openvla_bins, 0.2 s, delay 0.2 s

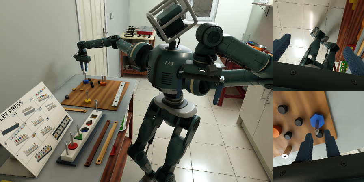R -445 -184 1627, -3 89 46, -96 -16 23, 25. L 204 22 649, -2 88 47, -96 -16 25, 110. Base. Camera 740, 3 -88 -47

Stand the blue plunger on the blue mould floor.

128 140 135 128 128 128 57 128 128 128 128 128 128 255 128 128 128
